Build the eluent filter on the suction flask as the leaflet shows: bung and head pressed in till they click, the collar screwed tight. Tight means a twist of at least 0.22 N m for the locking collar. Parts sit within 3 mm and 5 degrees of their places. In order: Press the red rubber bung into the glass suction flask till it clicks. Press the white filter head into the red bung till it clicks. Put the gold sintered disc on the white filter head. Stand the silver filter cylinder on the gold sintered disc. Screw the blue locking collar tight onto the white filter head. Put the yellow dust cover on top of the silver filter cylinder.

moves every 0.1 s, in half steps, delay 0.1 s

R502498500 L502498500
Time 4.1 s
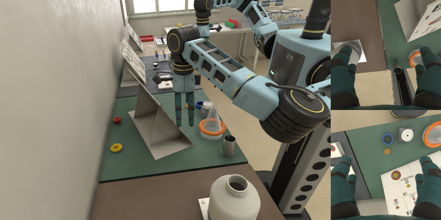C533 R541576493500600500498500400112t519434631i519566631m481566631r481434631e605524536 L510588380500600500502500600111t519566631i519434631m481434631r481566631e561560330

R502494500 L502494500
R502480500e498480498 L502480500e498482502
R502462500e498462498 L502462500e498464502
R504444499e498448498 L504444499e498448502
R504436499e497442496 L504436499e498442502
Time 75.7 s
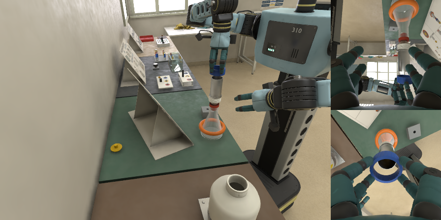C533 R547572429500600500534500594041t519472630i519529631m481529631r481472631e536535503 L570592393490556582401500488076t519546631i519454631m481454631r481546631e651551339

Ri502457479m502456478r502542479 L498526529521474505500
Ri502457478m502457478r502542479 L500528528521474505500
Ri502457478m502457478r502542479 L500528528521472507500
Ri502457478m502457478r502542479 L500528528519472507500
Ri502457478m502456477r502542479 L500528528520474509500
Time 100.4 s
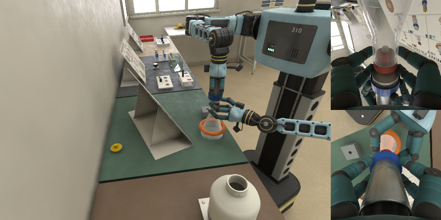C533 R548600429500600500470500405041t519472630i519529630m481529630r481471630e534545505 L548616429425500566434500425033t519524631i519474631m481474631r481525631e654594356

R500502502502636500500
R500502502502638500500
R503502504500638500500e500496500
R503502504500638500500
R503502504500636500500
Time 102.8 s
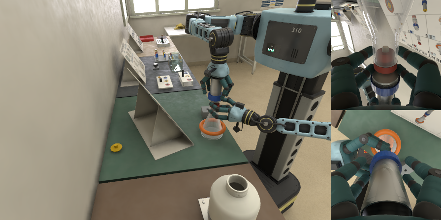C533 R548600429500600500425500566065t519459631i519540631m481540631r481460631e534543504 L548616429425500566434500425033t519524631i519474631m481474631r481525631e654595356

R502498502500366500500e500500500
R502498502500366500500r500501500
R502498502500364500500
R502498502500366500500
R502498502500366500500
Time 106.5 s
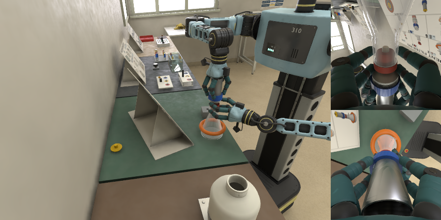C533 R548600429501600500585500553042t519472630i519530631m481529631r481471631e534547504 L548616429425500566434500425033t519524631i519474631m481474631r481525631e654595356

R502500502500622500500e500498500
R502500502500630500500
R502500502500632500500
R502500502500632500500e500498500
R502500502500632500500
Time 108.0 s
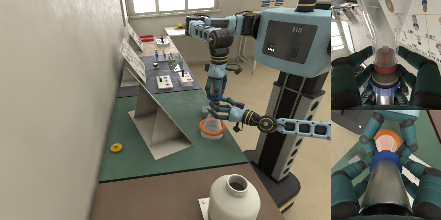C533 R548601429500600500439500421042t519472630i519530631m481529631r481471631e534546505 L548616429425500566434500425033t519524631i519474631m481474631r481525631e654594356

R502502502500632500500e501492496
R502502502500632500500
R502502502500608500500
R502502502500568500500
hold
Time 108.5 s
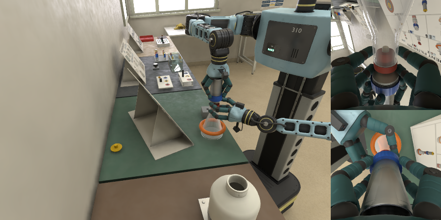C533 R548601429500600500400500491042t519472630i519530631m481529631r481471631e534545505 L548616429425500566434500425033t519524631i519474631m481474631r481525631e654595356

hold
Lt499485495i501525490m501522493r501477492
Ri501470489m501470489r501530489
Rt499523493i501465486m501465486r501535486 Lt499481493i501530487m501527490r501473489
R502504502t499527490i501459481m501459481r501541481 Lt500472488i501542477m501539481r501460479
R502506502t499528489i501458480m501458480r501542480 Lt500471487i501543475m501541479r501459477
Ri501458479m501458479r501542479 Li501543474m501541479r501459477
R502506502500506500500i501458479m501458479r501541479 Li501543474m501540479r501460477
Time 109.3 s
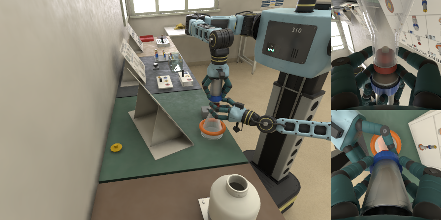C533 R548601429500600500400500505041t520472630i519529631m481529631r481472631e534545505 L548616429425500566434500425032t518523630i519475631m481475631r481523630e653595356

R500506502500544500500i501458479m501458479r501541479
R500506502500588500500i501458480m501458480r501541480
R502506502500622498500i501458480m501458480r501541480e500500500
R502506502500628498500i502458480m502458480r502541480
R502506502502596500500i502458480m502458480r502541480
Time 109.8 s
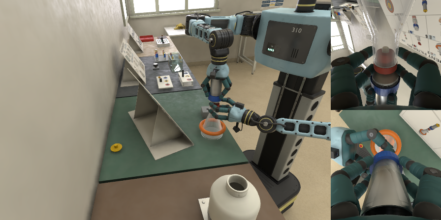C533 R548601429500600500415500552041t520473630i519529631m481529631r481472630e534545505 L548616429425500566434500425032t518523630i519475630m481475631r481523630e653595356

Ri502458480m502458480r502541480
Ri502458480m502458480r502541480 L502496500
R503506504500508500500i502458480m502458480r502541480 Lm501537481
Ri502458480m502458480r502541480
Ri502458480m502458480r502541480
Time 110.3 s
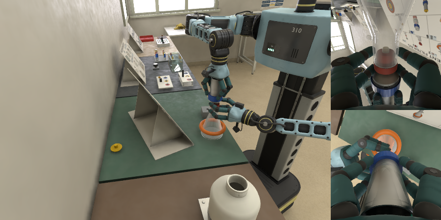C533 R548601429500600500435500576041t520472630i519529631m481529631r481472630e534544504 L548616429426500567433500426032t518524630i519475630m481477630r481524631e653594356

Ri502458480m502458480r502541480
Ri502458480m502458480r502541480 Lt501485495i500524491m500520493r500477491
Ri502458480m502458480r502541480 Lt500501500i500501500m500499500r500501500
R500508502i502458480m502458480r502541480 Lt500502500i500498500m500498500r500502500
R500508502i502458480m502458480r502541480 Lt500504500i500496500m500497500r500504500
R500510502i502458480m502458480r502541480 Lt500510500i500490500m500490500r500511499
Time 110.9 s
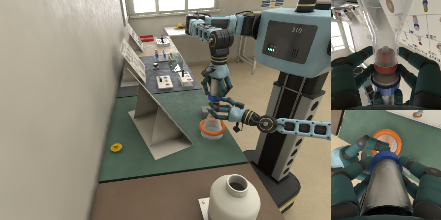C533 R548601429500600500435500576041t520473630i519529631m481529631r481472630e534544504 L548616429425500567433499425037t518526631i519473631m481474630r481527631e653594356

R502514502i502458479m502458479r502541480 Lt500522500i500478500m500477501r500523499
R502516502t498527490i502458479m502458479r502541480 L513500490t501517500i500482500m500475500r500524498
Ri502458480m502458480r502541480 L534502471t501510500i500489500m500485500r500513499
R500514502i502458480m502458480r502541480 L559502449m500497500r500503500
L579502432r500497500
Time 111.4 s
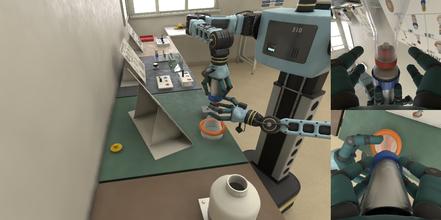C533 R548601429500600500436500577041t519472630i519529631m481529631r481472630e534544504 L551615426425500566434500425075t519546631i519454631m481451630r481549630e655593355

R500510502 L583500430r500497501
R500504502 L574500437
R500500502 L552500456m500501500
L529500478
L513498492
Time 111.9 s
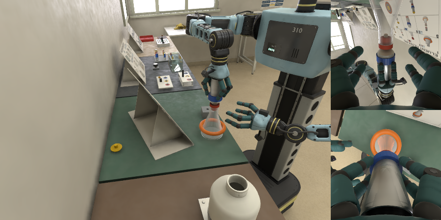C533 R548601429500600500436500577041t519472630i519529631m481529631r481472630e534545504 L566615413425500566434500425076t519546631i519454631m481453631r481546631e670584349

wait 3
R501500504t499521493i500467487m500467487r500533487
Rt500507498i500488497m500488497r500512497
Rt500499500i500501500m500501500r500499500 L500500502
Rt500497500i500503500m500503500r500497500
Rt500496500i500505500m500505500r500496500
R500494502t499487501i500513500m500513500r500487500 L504498499
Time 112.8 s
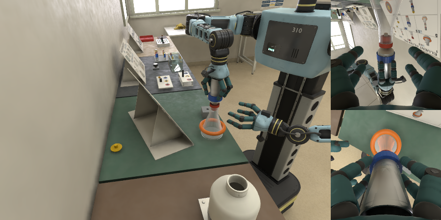C533 R548601429500600500436500577047t520469630i519532631m481532631r481468631e534544504 L567615412425500566434500425076t519546631i519454631m481453631r481546631e672583349

R502470502t499485501i500513500m500514500r500485500 L518494487
R502442502t499490501i500508500m500509500r500489500 L533488475
R502418502t500497500m500503500r500496500 L542484468
R502406502t500501500r500501500e506456499 L542482468
R500402502500496500500 L529486478
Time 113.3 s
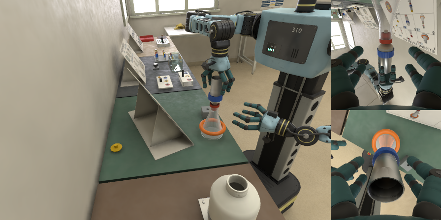C533 R548592429500600500436500577072t519456631i519543631m481544631r481455631e535542504 L572614408425500566434500425076t519546631i519454631m481453631r481546631e676579348

R499406504500490500500
R492422513500476500500
R483440525500464500500
R473458536500456500500
R466470543500452500500
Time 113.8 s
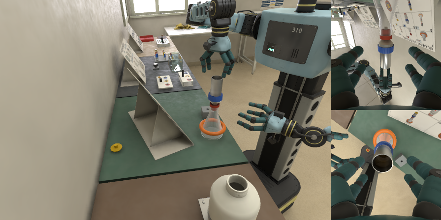C533 R546575431500600500425500567071t519457631i519543631m481543631r481457631e536534505 L574612406425500566434500425076t519546631i519454631m481453631r481546631e678576347

R462480548500450500500
R461488550502450500500
R459494550502450502500
R459498550500452502500
R459500550500452500500
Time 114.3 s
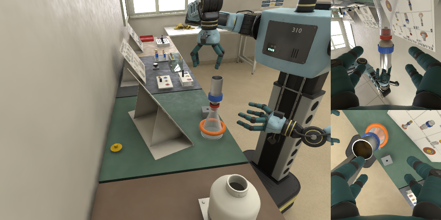C533 R538571441500600500407500536071t519457631i519543631m481543631r481457631e535535514 L574612406425500566434500425076t519546631i519454631m481453631r481546631e678576347

R459500550500450500500e504506544
R459502550500450500500
R461504550500450502500
R461504550500450502500
R461506550500450502500
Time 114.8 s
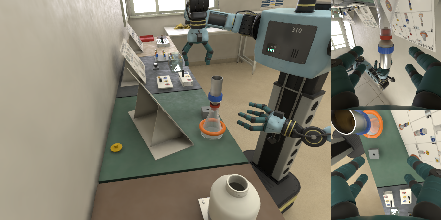C533 R529572451500600500400500501071t519457631i519543631m481543631r481457631e536537524 L574612406425500566434500425076t519546631i519454631m481453631r481546631e679576347

R459506550500450500500
R459508550502452500500
R458508548502452502500
R460508548500452502500
R462508548500452502500
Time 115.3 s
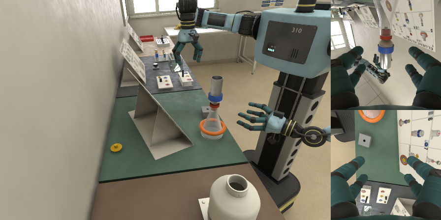C533 R520574461500600500406500465071t519457631i519543631m481543631r481457631e538540531 L574612406425500566434500425076t519546631i519454631m481453631r481546631e679576347

R466508543500456500500
R478506531500470500500
hold
R497500507 L502500500
hold
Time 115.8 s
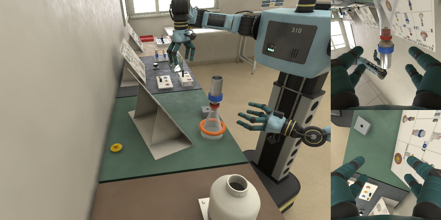C533 R514575468501600499417500444071t519457631i519543631m481543631r481457631e539542537 L574612406425500566434500425076t519546631i519454631m481453631r481546631e678576347

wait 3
L502498502
R502490500e500484498 L502488502e495486497
R502472500e500468498 L502472502e495470497
R502454502e499454496 L502454500e498454498
R502440502e499446496 L502440500e500444498
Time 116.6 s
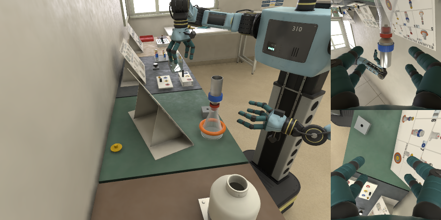C533 R514573467500600500417500444071t519457631i519543631m481543631r481457631e539540537 L574611406425500566434500425076t519546631i519454631m481453631r481546631e678574346

R502438502e499444496 L502438502e500444498
R502444502e499448496 L502446502e500448500
R502452502e500450498 L502452502e498452500
R502462502e500454500 L500462500e496458503
hold
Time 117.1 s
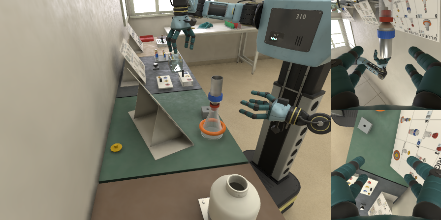C533 R514561468500600500417500444071t519457631i519543631m481543631r481457631e539529536 L574598406425500566434500425076t519546631i519454631m481453631r481546631e678562346

hold
hold
L502498502
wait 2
B501499502
B505494510
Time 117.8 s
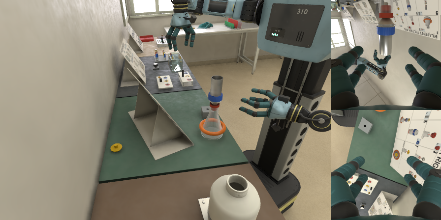C533 R514559468500600500417500444071t519457631i519543631m481543631r481457631e540525537 L574597406425500566434500425076t519546631i519454631m481453631r481546631e678559346

B512487523
B521479537
B528473550
B533468560
B537464567
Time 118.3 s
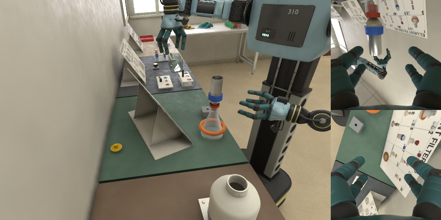C533 R502559454500600500425500434071t519457631i519543631m481543631r481457631e521526528 L569596401417500556444500417076t519546631i519454631m481453631r481546631e679559354

B540462570
B540462571
B539463569
B535466563
B530471554
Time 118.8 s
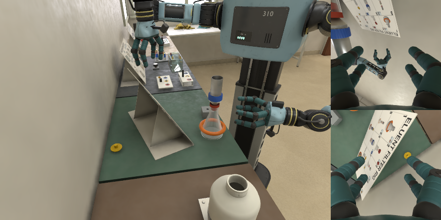C533 R480559422501600500445500417071t519457631i519543631m481543631r481457631e481525498 L559597388405500532468500405076t519546631i519454631m481453631r481546631e679559372

B524477543
R510496503500498502500 B516483530
B508491515
hold
R507496503
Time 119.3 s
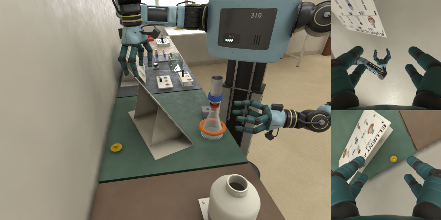C533 R474559406500600500456500410071t519457631i519543631m481543631r481457631e462525478 L556597382402500520480500402076t519546631i519454631m481453631r481546631e677559381

hold
hold
hold
hold
hold
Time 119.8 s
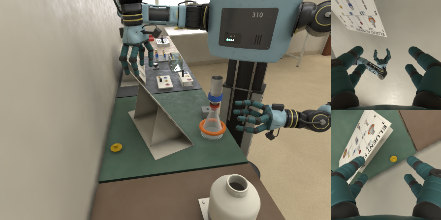C533 R475559406500600500456500410071t519457631i519543631m481543631r481457631e463525478 L557597382402500521479500402076t519546631i519454631m481453631r481546631e677559381

hold
hold
hold
hold
R477514505500494502500t500507500i500492500m500492500r500508500
R453532509500488502500t500512500i500487500m500487500r500513500
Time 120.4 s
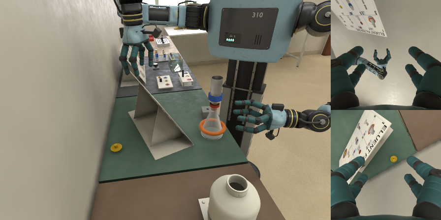C533 R475559406500600500456500410071t519457631i519543631m481543631r481457631e463525478 L557597382402500521479500402076t519546631i519454631m481453631r481546631e677559381

R425552511501480504500t500512500i500487500r500512500
R409568513501476506500t500512500i500488500m500488500r500512500
R401580512501474508500t500504499i500494499m500494499r500506499
R403588512501472508500t500514497i500479495m500479495r500521495
R409596511501472508500t500503499i500495499m500495499r500505499
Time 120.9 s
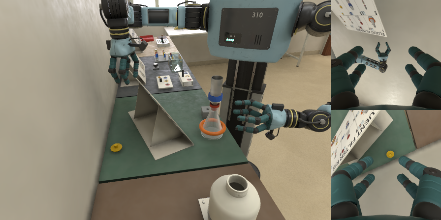C533 R460570407498600501468500405040t519472631i519528631m481529631r481472631e462530482 L557596382402500520480500402076t519546631i519454631m481453631r481546631e677559381

R417602510501472508500t500514496i500480494m500480494r500520494
R427610511501472510500t500496502i500506503m500506503r500494503
R436616507499472510500i500507503m500507503r500493503e500524500
R448622505499470510500
R462626503499470508500i500506501r500494501
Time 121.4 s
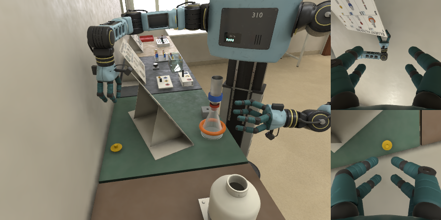C533 R443592409493600502488501401026t519478630i519519630m481520630r481481630e462536483 L557597382402500520480500402076t519546631i519454631m481453631r481546631e677559381

R472628502499470508500
R480632501497472508500m500501500
R484630500497480507500
R486628500
R488614500
